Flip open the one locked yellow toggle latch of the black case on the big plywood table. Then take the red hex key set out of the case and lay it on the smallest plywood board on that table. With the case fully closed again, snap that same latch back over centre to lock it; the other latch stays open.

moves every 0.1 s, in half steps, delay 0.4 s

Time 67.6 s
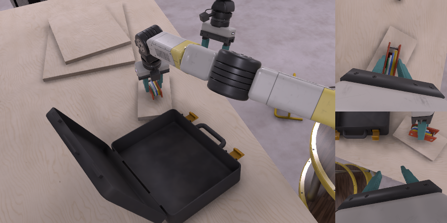C542 R522686504477593471422500563066e611588487 L468702504489594533595500531038e529625413

L503500500
hold
hold
hold
hold
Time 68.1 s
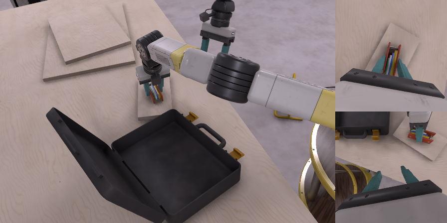C542 R522686504477593471422500563066e611588487 L468707504489594533595500531050e528627413

hold
L503486498
L504468495
L506442491
L506424484500498500500
L500414466501490502500
L495416447501480502504
L486426432501472502500
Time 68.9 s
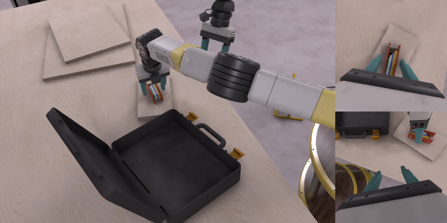C542 R521686504477593471422500563066e611588487 L468705504489594533595500531062e529626412

L483440424500468503506
L481444418500464503500
L483444417501464502500e531448464
L483444417501464502500
L482444419500464503505
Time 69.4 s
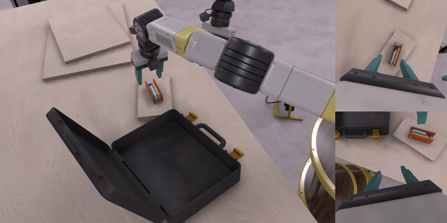C542 R522686504477593471422500563066e611588487 L466683493484593532590501544066e533611403

L482444419500464503500
L484444418500466503500
L484446416500466503500
L483444417500464503504
L483444417501464504500
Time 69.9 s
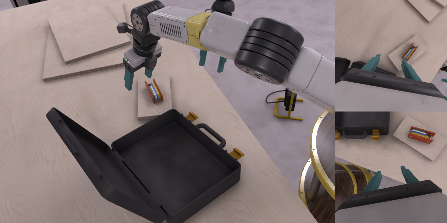C542 R522686504477593471422500563066e611588487 L460668470471593524569502572073e543596391

L484444418501464504500
L485444417500464503500
L484444418501464502505
L483444417501464502500
L484444416500466503500
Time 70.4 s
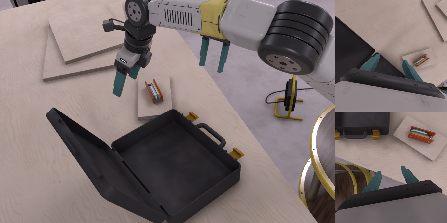C542 R521686504477593471422500563066e611588487 L455654449463592515544503590077e552586384

L487444416500466503500
L487446416500464503504
L488446418501464504500
L491448418501464504500
L494450416500464503500
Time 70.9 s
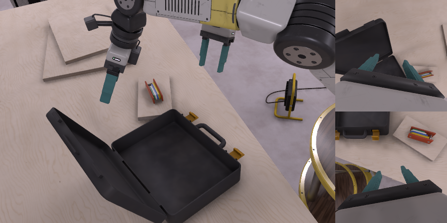C542 R521686504477593471422500563066e611588487 L449637423458591500507503600082e557582382

L497456416500464503504
L491474421500464503500
L480498431500466503500
L467530447500470503500
L463548465500476503500
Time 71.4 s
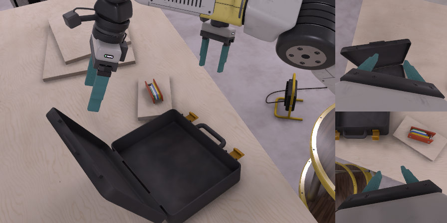C542 R522686504477593471422500563066e611588487 L446624402457590488476501597086e556583382

L470542482500484503500
L483526490498490501500
L497510495
hold
L504498499
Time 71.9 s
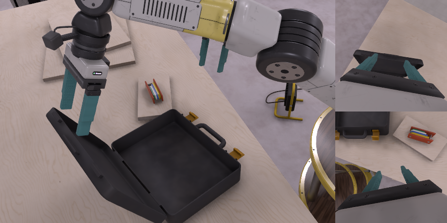C542 R521686504477593471422500563066e611588487 L439625383461589476447500585090e547591383

hold
hold
hold
hold
L506498501
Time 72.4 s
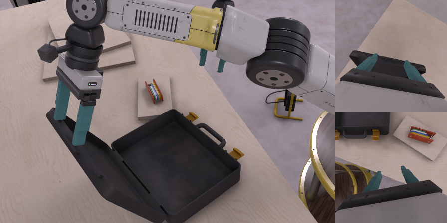C542 R522686504477593471422500563066e611588487 L435630381463589472441500581090e544594384

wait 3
L502506496
L498516494
L493524490
L489530488
L492528489
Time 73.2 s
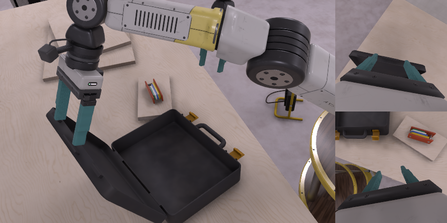C542 R521686504477593471422500563066e611588487 L435630381462588472442500581090e544594384

L497518492
L499506496
L502500499
hold
L506498501501500502474
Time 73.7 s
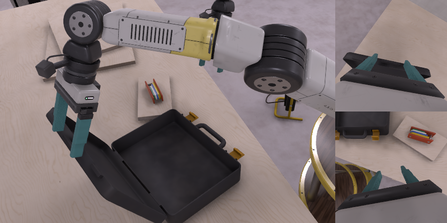C542 R521686504477593471422500563066e611588487 L432637379463589472441501581090e543596383

hold
L504498499500500500500
hold
hold
L506496501
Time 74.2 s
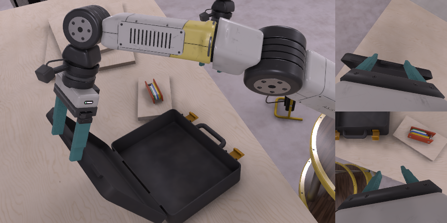C542 R521686504477593471422500563066e611588487 L432638378462588473442500581090e543596382

hold
hold
hold
L504498499500500500496
hold
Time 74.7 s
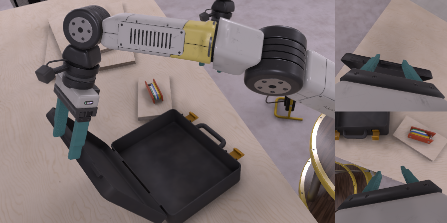C542 R521686504477593471422500563066e611588487 L432638378462589473442500581075e543596382

hold
L520488511497500502500
L537476525496500505500
L560466540495500506500
L576464552496500508505
L585468558496502508500
L585476558493502507500
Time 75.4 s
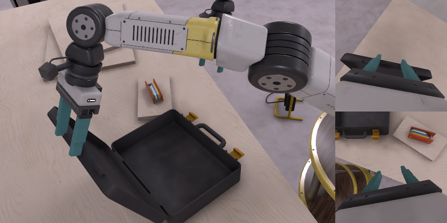C542 R521686504477593471422500563066e611588487 L434637380461588472441500581068e545594382

L583486559493500507500
L584494560494500509500
L587500561495502506500
L586508559495502506500
L582518557493502507500
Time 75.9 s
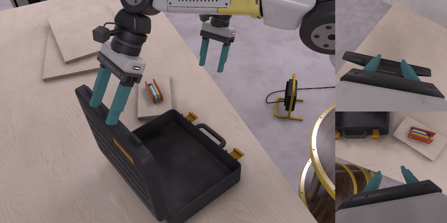C542 R522686504477593471422500563066e611588487 L454630394454582466441500581068e565576383

L580526558493502507500
L579534557495502506500
L575542555495502506500
L573552551493502507500
L569558549493502507500
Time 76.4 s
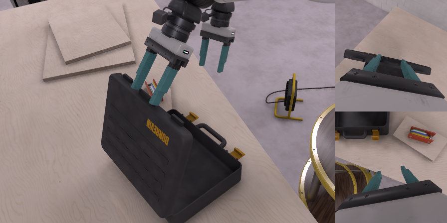C542 R521686504477593471422500563066e611588487 L474633409448576462441500581068e583566386

L563566544495502506500
L558572540495502506500
L553578536493502507500e445522534
L546582531494502509500
L538586527496500508500
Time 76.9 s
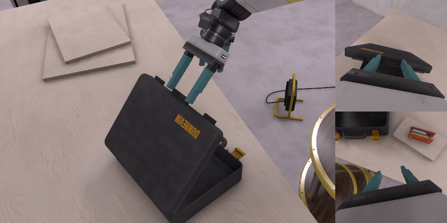C542 R522686504477593471422500563066e611588487 L496648424441567456441500581068e587564391

L533588523494500509500
L526582516493500507500
L519572509496502505500
L511552505498502504500
L508536501
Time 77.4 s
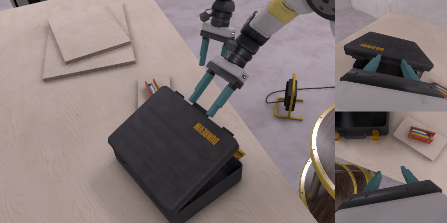C542 R522686504476593471422500563066e611588487 L509671434435560453441500581068e574571401

L506524501500500503500
L503518500
L503512500
L502510499
L502510499502502496500
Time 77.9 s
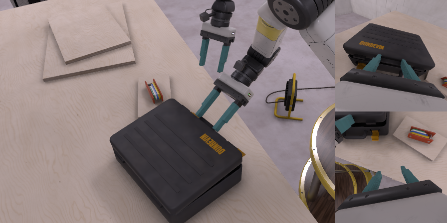C542 R522686504476593471422500563066e611588487 L512686436432554450441500581068e562581414

L502510499
L502510499
L502510499502500496522e488508494
L500508500
hold
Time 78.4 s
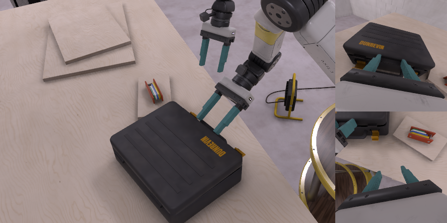C542 R522686504477593471422500563066e611588487 L512690436431551449441500581068e559584418

hold
L502502499
hold
hold
hold
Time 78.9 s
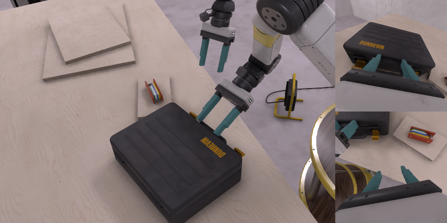C542 R522686504477593471422500563066e611588487 L512691436430550449441500581069e557586419

hold
hold
L500500497
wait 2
L502488499502500499500
L504474499505500497500
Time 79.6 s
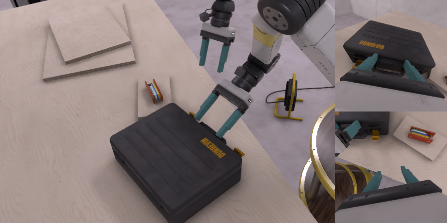C542 R522686504477593471422500563066e611588487 L512692436431553450441501581090e557586417

L511452505507500493500
R502498496500500500494 L513434508509500489500
R501502487498502501500 L500430503510500486500
R498506477498506504478 L481440494511500485496
R493514456496510505500 L453470479513500484500
R490520434495514506460 L427498466511500485494
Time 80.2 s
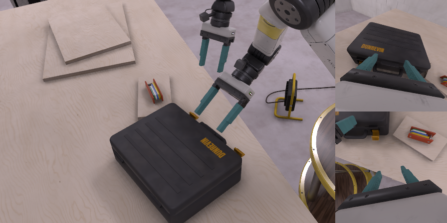C542 R522686504477593471422500563066e611588487 L513684437434557452441500581090e562580413

R484526418495518506474 L415510460511500485500
R484526411493520507484 L415512460512500486496e472514464
R485526410491520509500 L417510458511500487500e466520465
R483530417493518507500 L418510460510502486500
R481534435496512505500 L417512463511502485500
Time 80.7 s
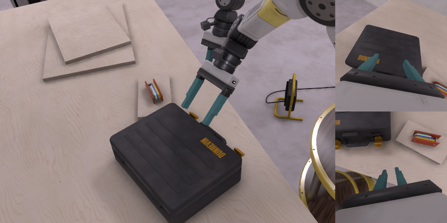C542 R519690492470591470428499570023e612586484 L501675432444572458441501581084e571572399

R479538453498508504500 L416510461512500486495
R475542469 L418510460512500486500
R477544477 L418510460511500487497
R481534484 L417510463511500487500
R487520489 L420510463512500486500
